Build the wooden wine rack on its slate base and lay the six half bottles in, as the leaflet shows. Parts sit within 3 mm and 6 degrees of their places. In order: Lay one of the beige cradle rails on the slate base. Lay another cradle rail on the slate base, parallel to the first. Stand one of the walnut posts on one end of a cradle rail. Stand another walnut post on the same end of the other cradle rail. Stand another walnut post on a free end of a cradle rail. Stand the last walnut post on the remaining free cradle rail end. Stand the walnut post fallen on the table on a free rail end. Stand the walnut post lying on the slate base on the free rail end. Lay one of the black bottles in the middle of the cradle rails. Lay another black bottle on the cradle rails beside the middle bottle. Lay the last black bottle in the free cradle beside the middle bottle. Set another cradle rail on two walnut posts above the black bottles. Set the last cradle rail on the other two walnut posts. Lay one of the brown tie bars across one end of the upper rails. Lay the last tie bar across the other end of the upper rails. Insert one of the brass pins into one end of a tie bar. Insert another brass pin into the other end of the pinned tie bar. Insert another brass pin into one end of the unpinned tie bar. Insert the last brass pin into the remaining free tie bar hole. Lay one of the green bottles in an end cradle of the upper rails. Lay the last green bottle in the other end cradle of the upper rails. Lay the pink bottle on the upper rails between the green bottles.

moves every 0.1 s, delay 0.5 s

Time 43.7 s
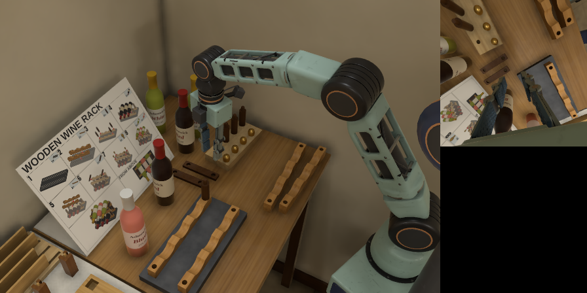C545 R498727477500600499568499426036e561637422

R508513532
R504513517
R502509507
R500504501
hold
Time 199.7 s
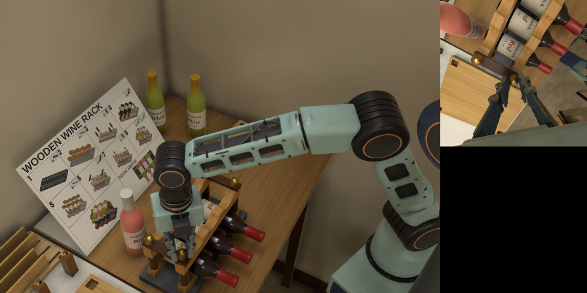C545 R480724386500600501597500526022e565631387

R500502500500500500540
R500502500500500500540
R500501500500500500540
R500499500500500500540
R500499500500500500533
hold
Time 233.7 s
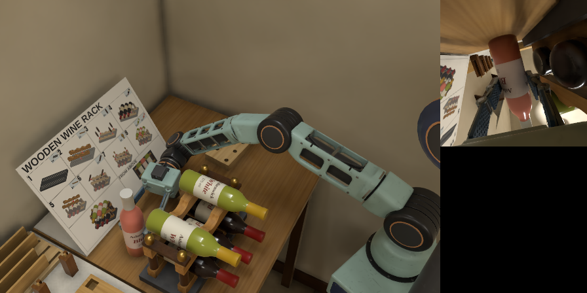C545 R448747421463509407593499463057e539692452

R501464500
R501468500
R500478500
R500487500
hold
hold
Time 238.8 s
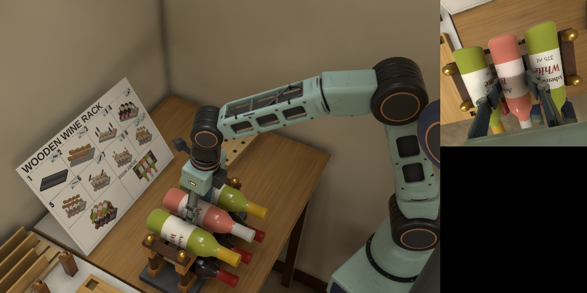C545 R489726417491600504550501586057e577624403

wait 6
R500500500500500500510
R500500500500500500505
R501500500
hold
R501499500
R502495500
R502488499
R503477499
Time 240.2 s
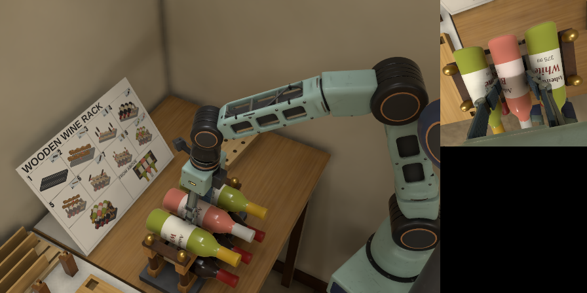C545 R489726417491600504550501586061e577624403

R503471499
R502475499
R501485499
R500493500
hold
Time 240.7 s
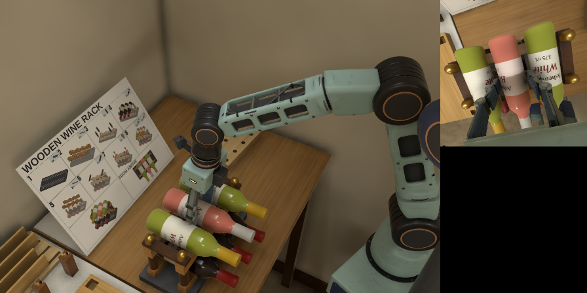C545 R490721417491600504550501586062e579624402

R500500500
hold
R500499500500500500540
R500495500500500500540
R500490500500500500540
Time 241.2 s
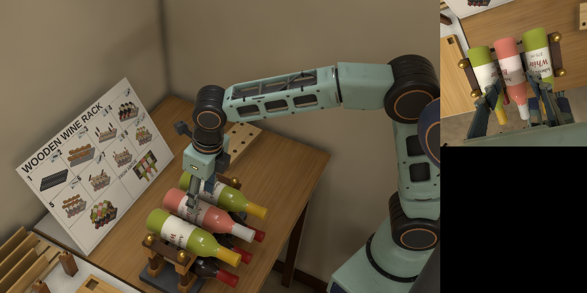C545 R491713417491600504550501587062e582623402

R501481499500500500540
R502474499500500500540
R502470499500500500540
R502472499500500500530
R501480500
R501489500
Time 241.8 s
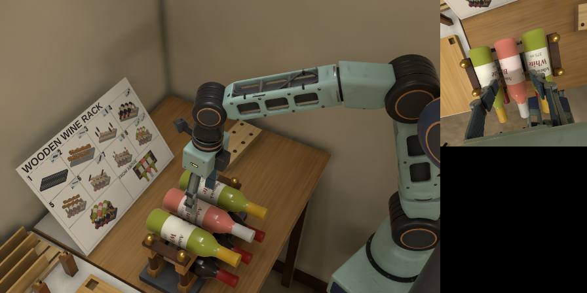C545 R491710417491600504550501586087e583622402

R500495500
hold
hold
hold
hold
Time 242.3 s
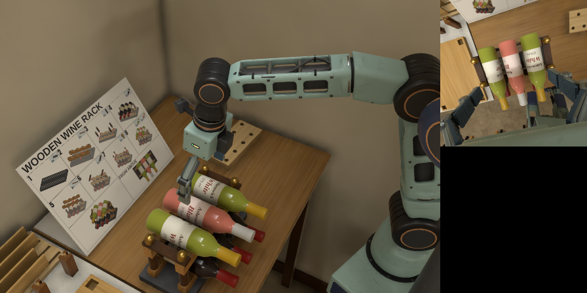C545 R492696416491599504550501587138e585622401

hold
hold
hold
hold
hold
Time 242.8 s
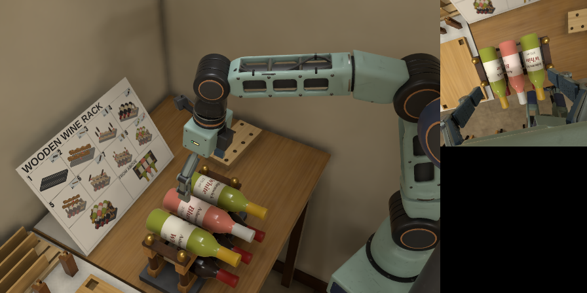C545 R492696416491599504550501587138e585622401

hold
hold
hold
hold
hold
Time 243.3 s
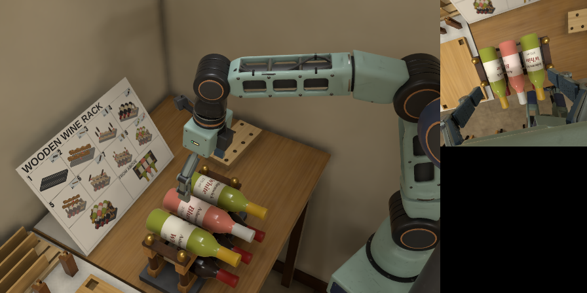C545 R492696416491599504550501587138e585622401

done
